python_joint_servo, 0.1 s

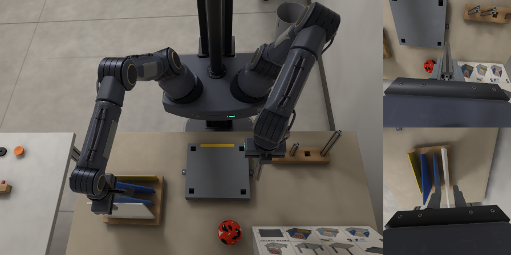R joints -5 42 -18 53 -8 83 82, 594 -315 1109, 0 0 -100, 100 0 0, 27. L joints -14 22 6 86 -22 80 26, 464 145 1151, 0 0 -100, 0 100 0, 20. Torso joints 574. Base. Camera 821 32 2072, -45 -10 -89, -4 99 -9
right.servo_j([-0.081, 0.727, -0.315, 0.929, -0.144, 1.455, 1.431])
right.gripper.move(0.027)
left.servo_j([-0.251, 0.386, 0.112, 1.502, -0.377, 1.391, 0.452])
left.gripper.move(0.020)
torso.move(0.574)
base.move(0.000, 0.000, 0.000)

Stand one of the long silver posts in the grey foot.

right.servo_j([-0.080, 0.727, -0.315, 0.927, -0.143, 1.456, 1.430])
left.servo_j([-0.332, 0.474, 0.130, 1.471, -0.380, 1.366, 0.561])
left.gripper.move(0.009)
